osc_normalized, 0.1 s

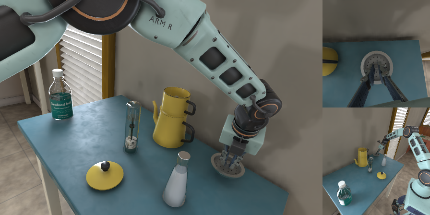R 618 -376 79, 39 3 -92, 8 -100 0, 14. Base. Camera 97 -380 468, 79 42 -45, 53 -84 14

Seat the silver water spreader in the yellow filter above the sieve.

[0.005, 0.042, 0.144, 0.000, 0.000, 0.000, 1.00, 0.000, 0.000, 0.000]
